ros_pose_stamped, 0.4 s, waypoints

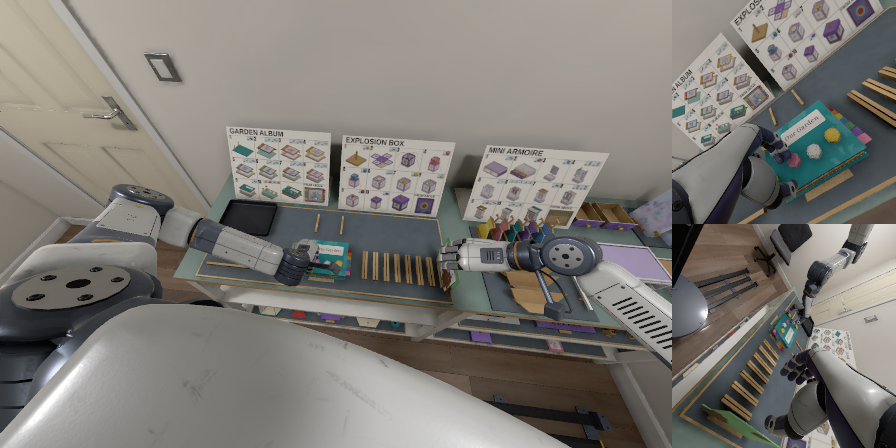R 469 -189 222, 35 7 -93, -25 97 -2, 60, tips 15 9 125, 21 84 125, 4 84 125, -12 85 122, -27 87 109. L 393 215 83, 0 0 -100, -97 -26 0, 29, tips 15 -25 124, 24 -69 125, 7 -69 125, -10 -40 65, -22 -40 58. Base. Head 21 55. Camera 117 26 770, 54 20 -82, 36 -93 0
right_pose: {position: {x: 0.4685, y: -0.1888, z: 0.2221}, orientation: {x: -0.127, y: 0.975, z: 0.011, w: 0.182}}
right_gripper: {position: 0.0598}
right_thumb: {thumb_x: 0.0151, thumb_y: 0.0093, thumb_z: 0.1246}
right_index: {index_x: 0.0209, index_y: 0.0839, index_z: 0.1255}
right_middle: {middle_x: 0.0039, middle_y: 0.0843, middle_z: 0.1255}
right_ring: {ring_x: -0.0125, ring_y: 0.0851, ring_z: 0.1219}
right_little: {little_x: -0.0274, little_y: 0.0868, little_z: 0.1094}
left_pose: {position: {x: 0.3933, y: 0.2154, z: 0.0830}, orientation: {x: -0.792, y: 0.610, z: -0.001, w: 0.000}}
left_gripper: {position: 0.0290}
left_thumb: {thumb_x: 0.0147, thumb_y: -0.0248, thumb_z: 0.1242}
left_index: {index_x: 0.0237, index_y: -0.0689, index_z: 0.1252}
left_middle: {middle_x: 0.0067, middle_y: -0.0687, middle_z: 0.1247}
left_ring: {ring_x: -0.0100, ring_y: -0.0404, ring_z: 0.0650}
left_little: {little_x: -0.0219, little_y: -0.0401, little_z: 0.0581}
base: {forward: 0.0000, left: 0.0000, turn_left: 0.000}
head: {pan: 0.364, tilt: 0.958}

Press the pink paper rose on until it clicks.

right_pose: {position: {x: 0.4684, y: -0.1886, z: 0.2222}, orientation: {x: -0.127, y: 0.975, z: 0.011, w: 0.182}}
right_gripper: {position: 0.0593}
right_thumb: {thumb_x: 0.0152, thumb_y: 0.0094, thumb_z: 0.1246}
right_index: {index_x: 0.0209, index_y: 0.0842, index_z: 0.1255}
right_middle: {middle_x: 0.0039, middle_y: 0.0845, middle_z: 0.1255}
right_ring: {ring_x: -0.0124, ring_y: 0.0854, ring_z: 0.1218}
right_little: {little_x: -0.0270, little_y: 0.0869, little_z: 0.1093}
left_pose: {position: {x: 0.3888, y: 0.2155, z: 0.0759}, orientation: {x: -0.793, y: 0.610, z: -0.001, w: 0.000}}
left_gripper: {position: 0.0293}
left_thumb: {thumb_x: 0.0149, thumb_y: -0.0249, thumb_z: 0.1243}
left_index: {index_x: 0.0237, index_y: -0.0686, index_z: 0.1252}
left_middle: {middle_x: 0.0067, middle_y: -0.0685, middle_z: 0.1247}
left_ring: {ring_x: -0.0101, ring_y: -0.0404, ring_z: 0.0657}
left_little: {little_x: -0.0209, little_y: -0.0391, little_z: 0.0591}
head: {pan: 0.363, tilt: 0.958}
